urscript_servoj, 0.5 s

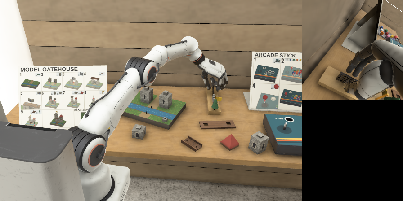R joints 20 63 38 -59 71 63, 825 -402 71, 14 -6 -99, 8 -99 7, 24, tips 21 44 177, 34 89 178, 9 89 178, -14 57 94, -30 56 85. Torso joints 457. Base. Camera -521 -351 794, 83 18 -53, 21 -98 -1
servoj([0.3514, 1.0973, 0.6582, -1.0310, 1.2313, 1.0923])
rq_move(210)
set_thumb([0.021, 0.044, 0.177])
set_index([0.034, 0.089, 0.178])
set_middle([0.009, 0.089, 0.178])
set_ring([-0.014, 0.057, 0.094])
set_little([-0.030, 0.056, 0.085])
set_torso([0.457])
set_base([0.000, 0.000, 0.0000])

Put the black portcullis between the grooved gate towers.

servoj([0.3513, 1.0979, 0.6597, -1.0302, 1.2258, 1.0974])
rq_move(231)
set_thumb([0.021, 0.050, 0.177])
set_index([0.034, 0.084, 0.178])
set_middle([0.009, 0.084, 0.178])
set_little([-0.030, 0.055, 0.084])
